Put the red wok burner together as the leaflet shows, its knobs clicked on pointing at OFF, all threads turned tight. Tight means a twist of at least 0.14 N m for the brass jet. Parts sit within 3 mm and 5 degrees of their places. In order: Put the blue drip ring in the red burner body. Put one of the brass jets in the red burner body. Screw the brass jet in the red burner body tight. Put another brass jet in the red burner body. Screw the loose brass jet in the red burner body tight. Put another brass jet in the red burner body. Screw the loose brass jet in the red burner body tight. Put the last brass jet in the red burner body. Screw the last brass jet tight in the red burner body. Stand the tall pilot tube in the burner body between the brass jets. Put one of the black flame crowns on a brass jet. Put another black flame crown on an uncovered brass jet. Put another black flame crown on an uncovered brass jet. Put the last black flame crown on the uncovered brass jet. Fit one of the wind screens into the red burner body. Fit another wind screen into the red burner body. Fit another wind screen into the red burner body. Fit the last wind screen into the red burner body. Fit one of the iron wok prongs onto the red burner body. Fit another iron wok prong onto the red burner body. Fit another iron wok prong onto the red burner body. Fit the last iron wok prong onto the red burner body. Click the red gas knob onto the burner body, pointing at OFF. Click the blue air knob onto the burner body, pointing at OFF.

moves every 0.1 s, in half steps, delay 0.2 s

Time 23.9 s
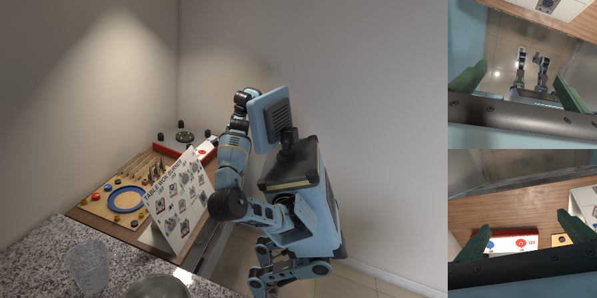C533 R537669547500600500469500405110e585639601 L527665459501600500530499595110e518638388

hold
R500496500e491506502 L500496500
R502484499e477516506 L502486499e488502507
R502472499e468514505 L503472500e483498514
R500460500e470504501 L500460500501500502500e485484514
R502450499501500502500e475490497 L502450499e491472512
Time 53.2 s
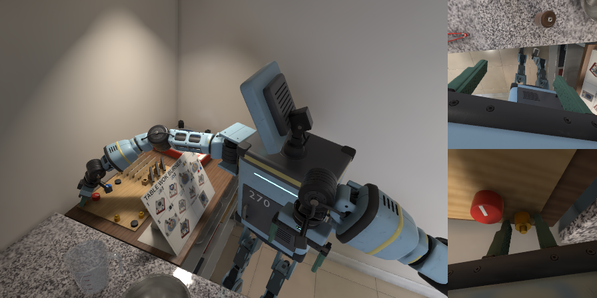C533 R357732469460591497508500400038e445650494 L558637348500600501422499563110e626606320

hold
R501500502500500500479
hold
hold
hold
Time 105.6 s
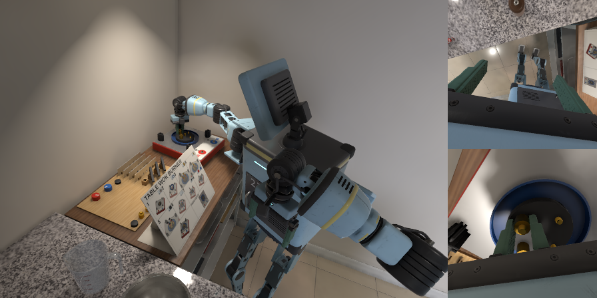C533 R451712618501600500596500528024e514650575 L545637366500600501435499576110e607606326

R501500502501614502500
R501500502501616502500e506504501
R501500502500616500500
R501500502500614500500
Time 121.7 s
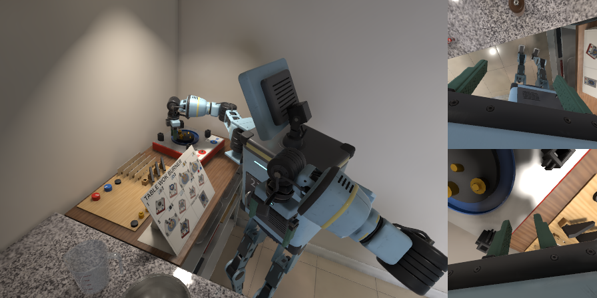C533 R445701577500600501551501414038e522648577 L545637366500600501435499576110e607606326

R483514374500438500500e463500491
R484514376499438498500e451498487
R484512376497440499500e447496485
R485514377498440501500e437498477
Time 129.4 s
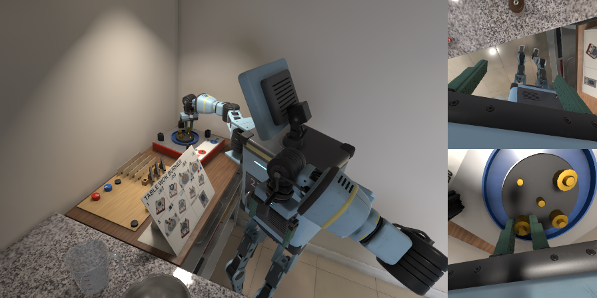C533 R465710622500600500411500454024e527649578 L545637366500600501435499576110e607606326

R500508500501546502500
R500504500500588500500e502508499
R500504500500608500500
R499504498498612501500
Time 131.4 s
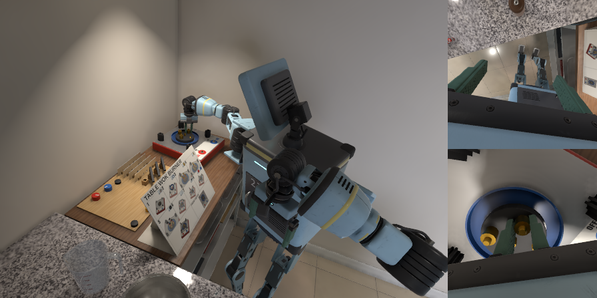C533 R465712623500600500600500492024e527653578 L545637366500600501435499576110e607606325

R500500500498612501500
R500500500499612503500
R500500500501610502500e503506501
R500500500500610500500
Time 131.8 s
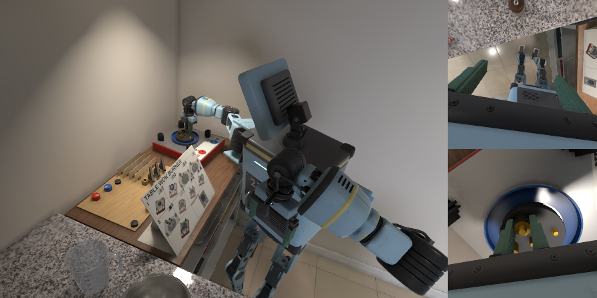C533 R465712622500600500560500420024e527654578 L545637366500600501435499576110e607606326

R500500500500610500500e501510497
R500500500500604500500
R500500500501564502500
R500498500501522502500
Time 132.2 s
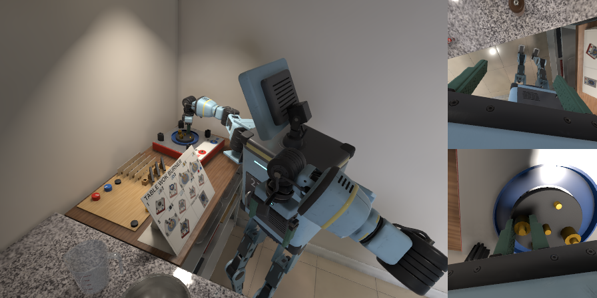C533 R465712622500600500483500401024e527656577 L545637366500600501435499576110e607606326

hold
R500498500500500500500
hold
hold
R500500500500500500510
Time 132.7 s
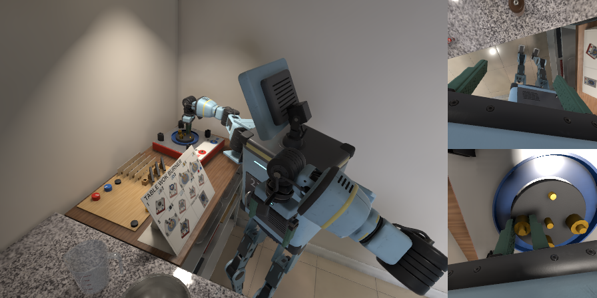C533 R465712622500600500474500404024e527656577 L545637366500600501435499576110e607606326

hold
hold
hold
R500500500500492500500
R500500500500452500500
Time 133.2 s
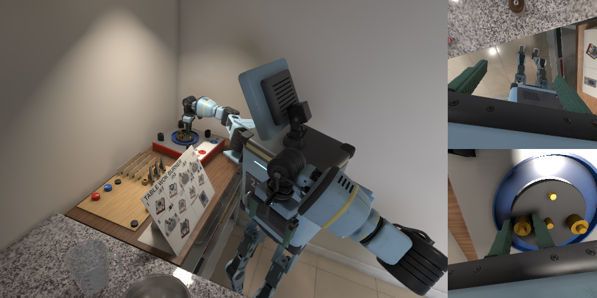C533 R465712622500600500474500404034e527656577 L545637366500600501435499576110e607606326

R500500500500408500500e500498500
R500500500500388500500
R500500500500386500500
R500500500502386499500e498496501
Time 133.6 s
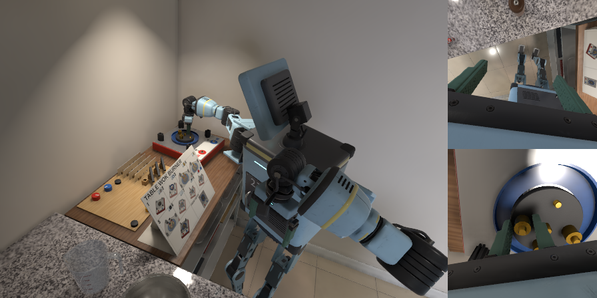C533 R465712622500600500520500402034e527655577 L545637366500600501435499576110e607606325

R500500500502386499500
R500500500500384500500
R500500500500384500500e498496501
R500500500502384499500
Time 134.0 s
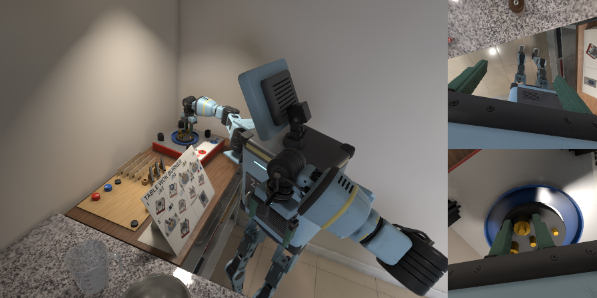C533 R465712622500600500587500452034e527653578 L545637366500600501435499576110e607606325

R500500500502384499500
R500500500500384500500e500498500
R500500500500386500500
R500500500500386500500
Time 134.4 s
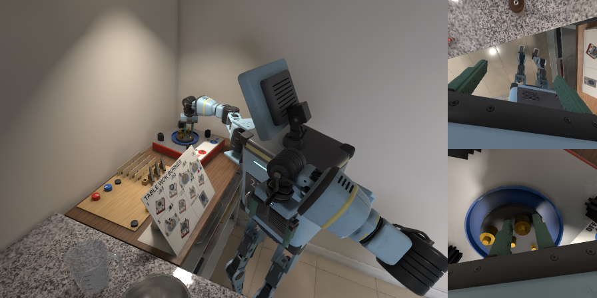C533 R465712622500600500593500537034e527652578 L545637366500600501435499576110e607606325

R500500500502386499500e503498501
R500500500502384499500
R500500500500384500500
R501502502500384500500e500500500
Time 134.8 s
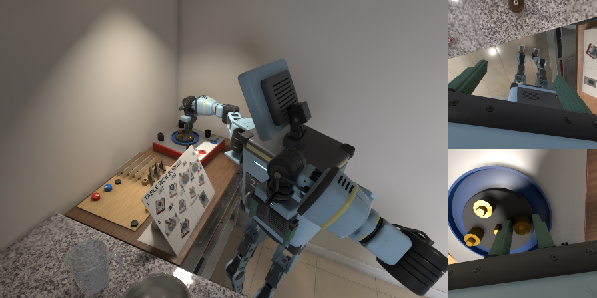C533 R465712622500600500532500595034e527652578 L545637366500600501435499576110e607606326

R500500500500386500500
R500500500502386499500e500500500
R500500500502384499500
R500500500499386498500
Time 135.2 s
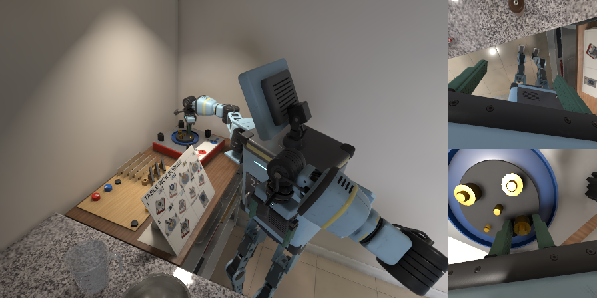C533 R465712623500600500448500585034e527651578 L545637366500600501435499576110e607606326

R500500500499386498500e496500501
R500500500500384500500
R500500500500392500500
R500500500502434499500
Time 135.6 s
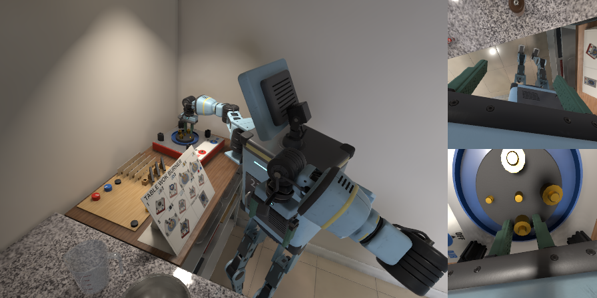C533 R465712622500600500401500515034e527650578 L545637366500600501435499576110e607606326

R500500500500476500500
hold
hold
R500500500500502500482
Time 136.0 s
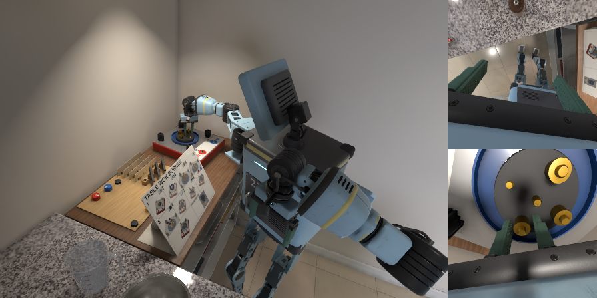C533 R465712623500600500403500474034e527650578 L545637366500600501435499576110e607606326

hold
hold
hold
R500500500500508500500e502508499
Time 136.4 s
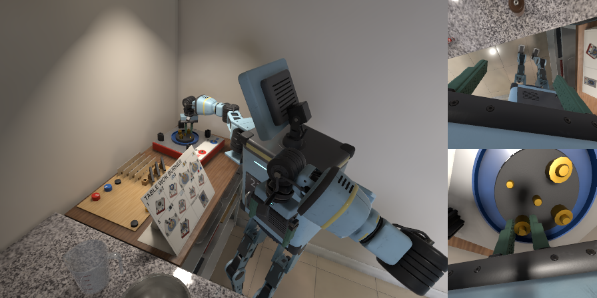C533 R465712623500600500403500475025e527650578 L545637366500600501435499576110e607606326

R500500500500548500500e502508499
R500500500500592500500
R500500500500612500500
R500500500500616500500e502504499
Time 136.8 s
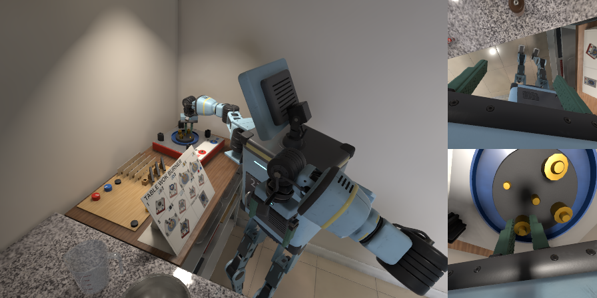C533 R465712623500600500400500500024e527650578 L545637366500600501435499576110e607606326

R500500500500618500500
R500500500501616502500e504506499
R500500500501616502500
R500500500499616503500
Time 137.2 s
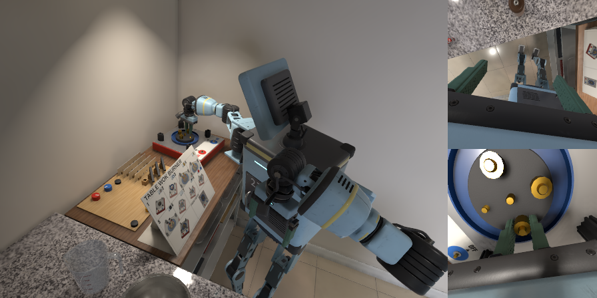C533 R465712623501600500436500577024e527651578 L545637366500600501435499576110e607606326

R500500500499616503500e504506499
R500500500500616500500
R500500500500616500500e499506498
R500500500501618502500
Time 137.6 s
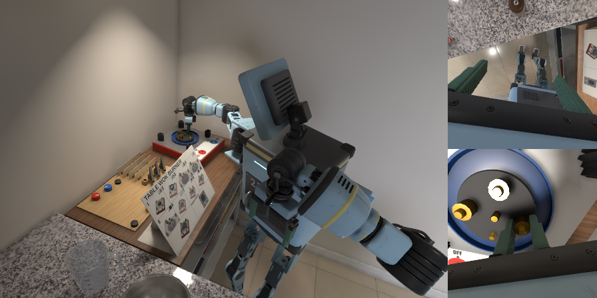C533 R465712622500600500518500598024e527652578 L545637366500600501435499576110e607606326

R500500500500616500500e497506499
R500500500498616501500
R500500500501616502500
R500500500501616502500e503508501
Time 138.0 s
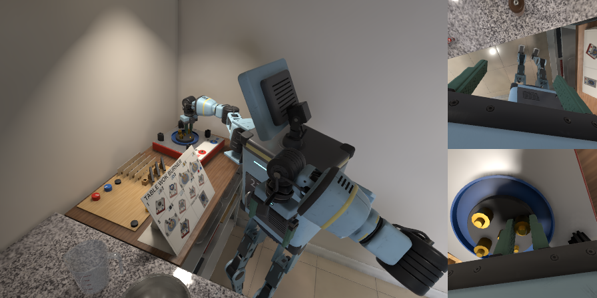C533 R465712622501600500587500548024e527653578 L545637366500600501435499576110e607606326

R500500500498616501500
R500500500498616501500
R500500500501616502500e500510500
R500500500501616502500
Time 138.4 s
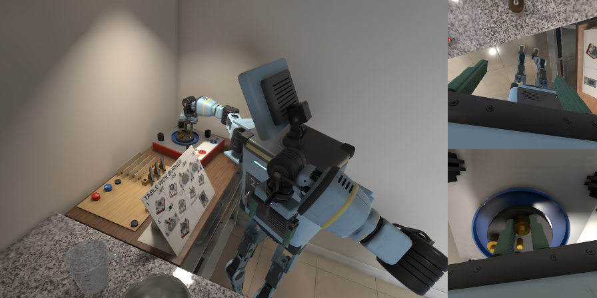C533 R465712622500600500593499463024e527653578 L545637366500600501435499576110e607606326

R500500500499616503500
R500498500499616503500e503506501
R500498500501618502500
R500498500500610500500e499510498
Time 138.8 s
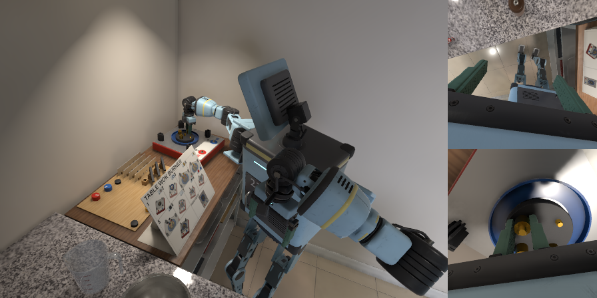C533 R465712622500600500531500405024e527655577 L545637366500600501435499576110e607606326

R500498500500568500500
hold
R500498500501504502500
hold
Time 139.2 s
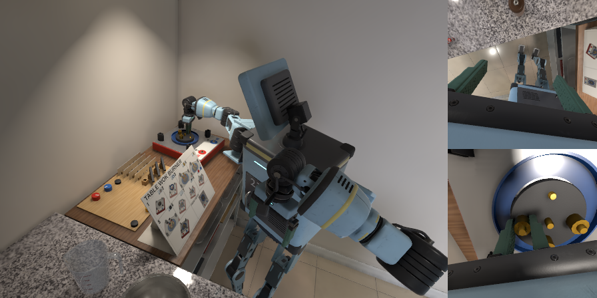C533 R465713622500600500469500405024e527657577 L545637366500600501435499576110e607606326

R500498500500500500500
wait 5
R501496502
hold
hold
R500500500
hold
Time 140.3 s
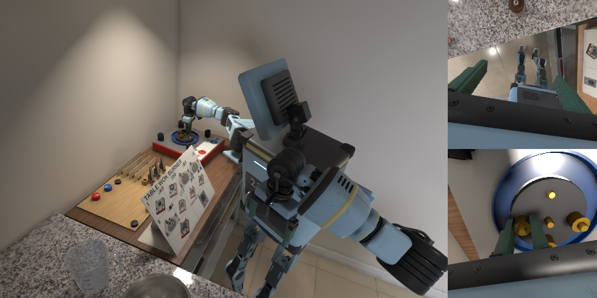C533 R465713622500600500469500405024e527657577 L545637366500600501435499576110e607606326

hold
hold
R500500500500500500510
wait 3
R500500500500482500500
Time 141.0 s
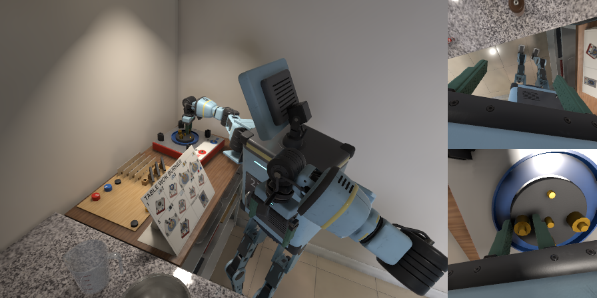C533 R465712622500600500469500405034e527657577 L545637366500600501435499576110e607606326

R500498500500438500500
R501498502502402499500
R500498500502390499500e503494501
R500500500500386500500
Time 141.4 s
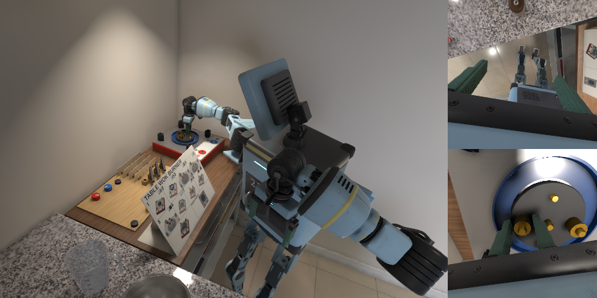C533 R465712623500600500499500400034e527655578 L545637366500600501435499576110e607606326

R500500500500386500500e500498500
R500500500502388499500
R500500500500386500500
R500500500499386498500e496496501
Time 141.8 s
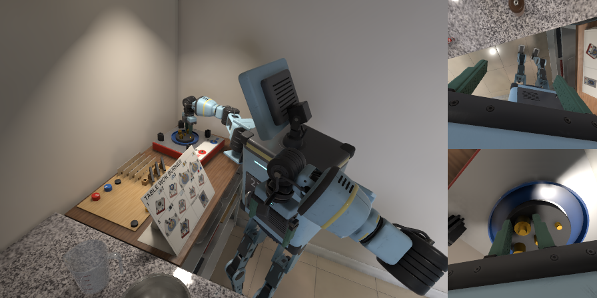C533 R465712623500600500575500434034e527654578 L545637366500600501435499576110e607606325

R500500500502388499500
R500500500502388499500
R503500501500388500500e501498502
R500500500500386500500
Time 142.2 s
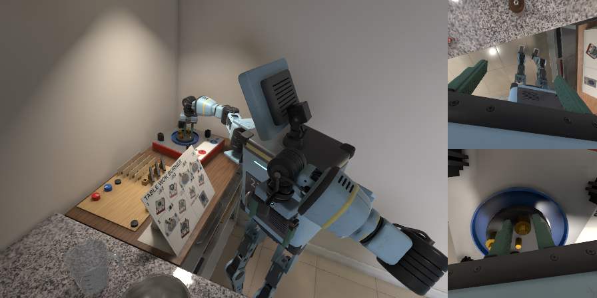C533 R465712623500600500599500513034e527652578 L545637366500600501435499576110e607606326

R500500500500386500500
R500500500502388499500e500498500
R500500500502388499500
R500500500500386500500
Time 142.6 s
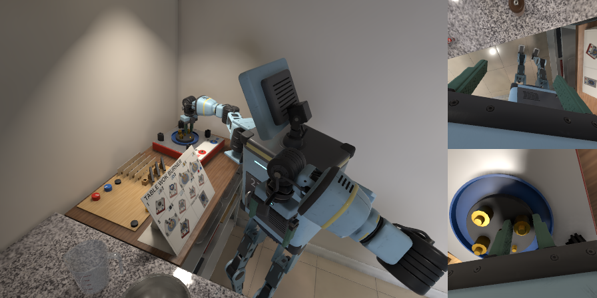C533 R465712623500600500555500584034e527652578 L545637366500600501435499576110e607606326

R500500500499388498500e497500499
R500500500500388500500
R500500500500386500500
R503500501502386499500e501500502
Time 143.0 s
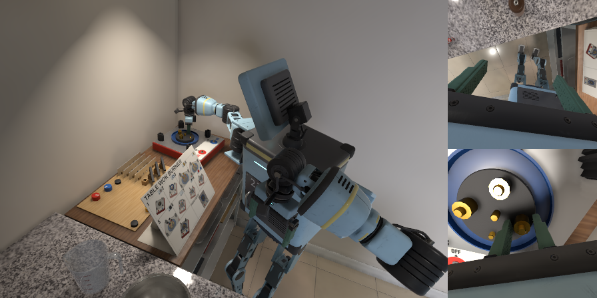C533 R465712623500600500473500596034e527651578 L545637366500600501435499576110e607606326

R500500500502388499500
R500500500500406500500
R500500500500448500500
hold
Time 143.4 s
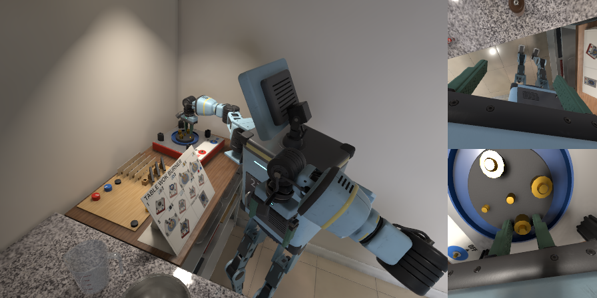C533 R465712623500600501410500544034e527650578 L545637366500600501435499576110e607606326

hold
hold
hold
hold
R498502501
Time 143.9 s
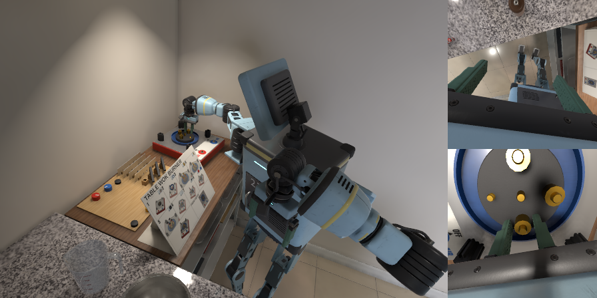C533 R465712623500600500405500531034e527650578 L545637366500600501435499576110e607606326

hold
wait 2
R502500499500500500482
hold
R500500500
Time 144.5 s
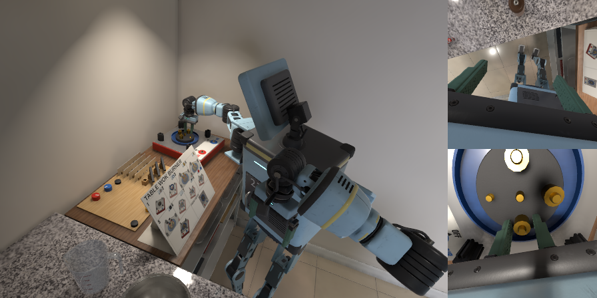C533 R465712623500600500405500531032e527650578 L545637366500600501435499576110e607606326

hold
R500500500500518500500
R500500500500562500500e497506499
R500500500500596500500
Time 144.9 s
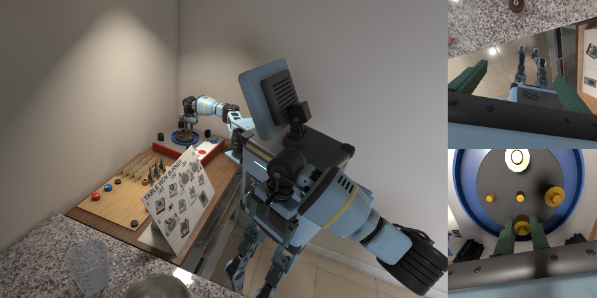C533 R465712623500600500406500533024e527650578 L545637366500600501435499576110e607606326

R500500500498610501500
R500500500498612501500e500506500
R500500500500614500500
R500500500498614501500
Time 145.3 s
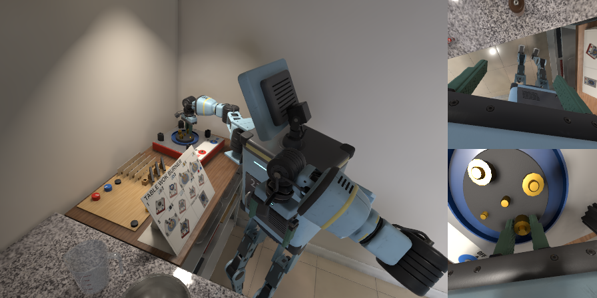C533 R465712623500600500450500587024e527651578 L545637366500600501435499576110e607606326

R498500501499612503500e500506500
R498500501500612500500
R498500501500614500500e501506497
R499500503501614502500
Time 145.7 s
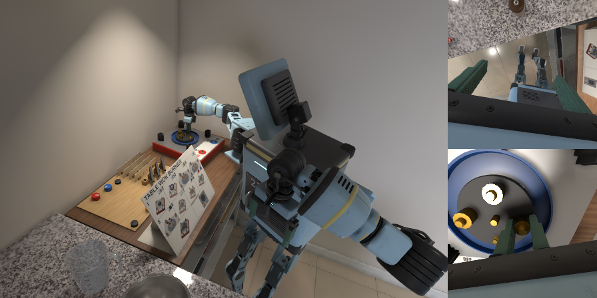C533 R465712622500600500533500595024e527652578 L545637366500600501435499576110e607606326

R499500503501612502500
R499500503501612502500e502508499
R499500503501614502500
R499500503501614502500
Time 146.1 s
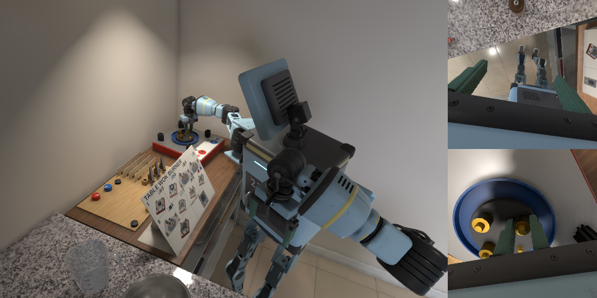C533 R465712622501600500593499537024e527653578 L545637366500600501435499576110e607606326

R499500503501614502500e502506499
R499500503501612502500
R501500502501612502500
R501500502501612502500e504510499
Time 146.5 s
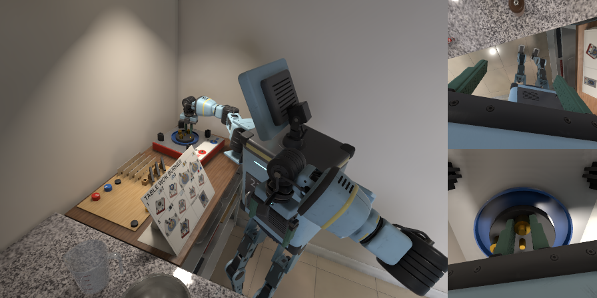C533 R465713622501600500589499454024e526654577 L545637366500600501435499576110e607606325

R501500502501614502500
R501500502501614502500
R501500502501614502500e502510499
R501500502501594502500
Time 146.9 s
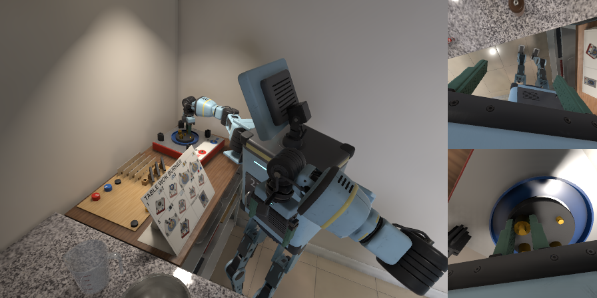C533 R465713622500600500524500403024e527655577 L545637366500600501435499576110e607606326

R501500502501552502500
hold
hold
R501500502500500500510
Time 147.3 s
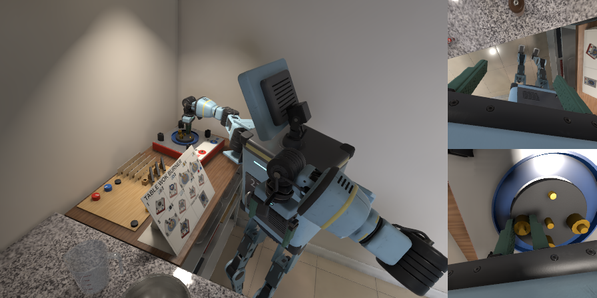C533 R465713622500600500469500405024e527656577 L545637366500600501435499576110e607606325

hold
hold
hold
R499500498500496500500
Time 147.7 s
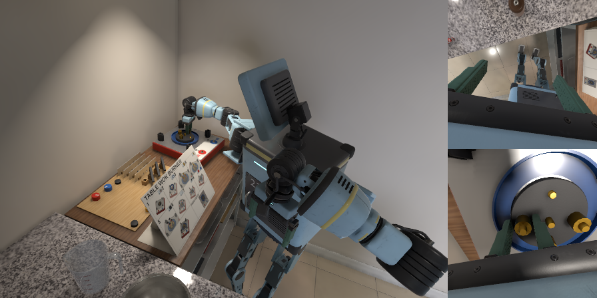C533 R465713623500600500469500405034e527656577 L545637366500600501435499576110e607606325

R499500498500460500500
R500500500500416500500
R500500500500392500500e503494501
R500500500502388499500
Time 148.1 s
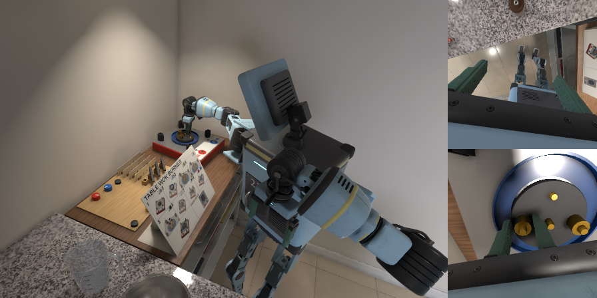C533 R465713623500600500490500401034e527655577 L545637366500600501435499576110e607606325

R500500500502388499500e500498500
R500500500500388500500
R500500500500386500500
R500500500500386500500e501496502
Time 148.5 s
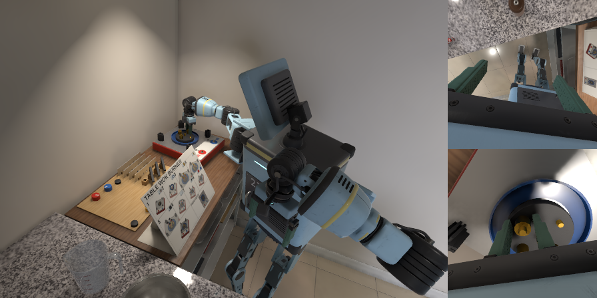C533 R465713623500600500568500427034e527654577 L545638366500600501435499576110e606606325

R500500500500386500500
R500500500502388499500
R500500500502388499500e500498500
R500500500500388500500
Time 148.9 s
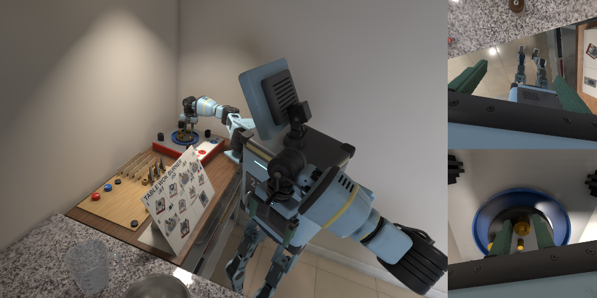C533 R465713623500600500600500504034e527653578 L545637366500600501435499576110e607606326

R500500500500388500500
R500500500502388499500e500498500
R500500500502386499500
R500500500500386500500
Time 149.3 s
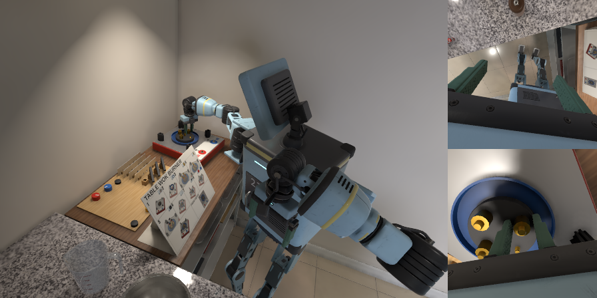C533 R465713623500600500563500578034e527652578 L545637366500600501435499576110e607606326

R500500500499386498500e497498499
R500500500500386500500
R500500500500388500500
R501500502502388499500e498500501
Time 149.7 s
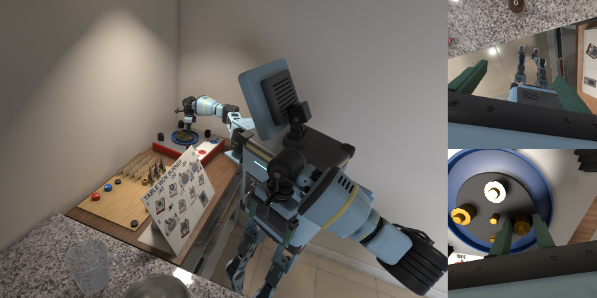C533 R465713623500600500482500598034e527651578 L545637366500600501435499576110e607606326

R500500500502386499500
R500500500500390500500
R500500500499426498500
R500500500499470498500
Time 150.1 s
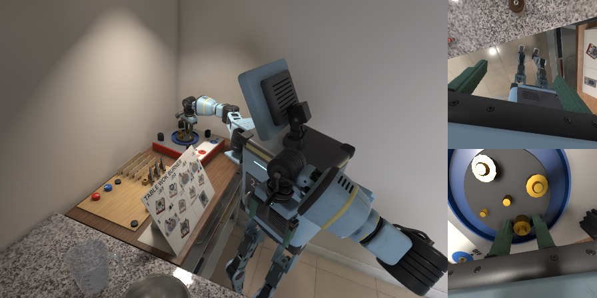C533 R465713623500600501414500551034e527650578 L545637366500600501435499576110e607606325

R500500500500494500500
R500500500
R500500500500502500482
Re500508500
